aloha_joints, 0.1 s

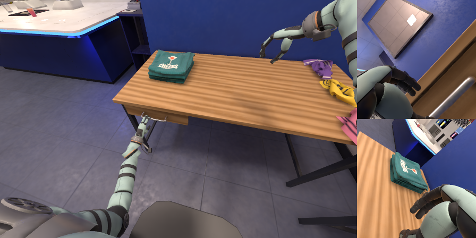R joints 88 37 -21 46 104 -98 -1, 694 -173 1115, 9 11 -99, 63 76 14, 29, tips 13 18 105, 18 60 105, 4 60 105. L joints 10 -2 25 78 -55 38 33, 545 330 762, 91 0 -42, -42 0 -91, 47, tips 12 -10 104, 18 -69 105, 4 -69 105. Torso joints 224. Base. Head 15 42. Camera 151 21 1343, 61 19 -77, 25 -97 -4
[0.171, -0.029, 0.444, 1.365, -0.960, 0.665, 0.582, 0.58, 0.012, -0.010, 0.104, 0.018, -0.069, 0.105, 0.004, -0.069, 0.105, 1.541, 0.639, -0.374, 0.805, 1.815, -1.713, -0.024, 0.37, 0.013, 0.018, 0.105, 0.018, 0.060, 0.105, 0.004, 0.060, 0.105, 0.224, 0.000, 0.000, 0.000, 0.261, 0.734]

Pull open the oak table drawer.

[0.193, -0.023, 0.452, 1.332, -0.956, 0.672, 0.567, 0.57, 0.012, -0.011, 0.104, 0.018, -0.068, 0.105, 0.004, -0.068, 0.105, 1.543, 0.637, -0.374, 0.801, 1.815, -1.712, -0.027, 0.36, 0.013, 0.019, 0.105, 0.018, 0.060, 0.105, 0.004, 0.061, 0.105, 0.224, 0.000, 0.000, 0.000, 0.259, 0.734]
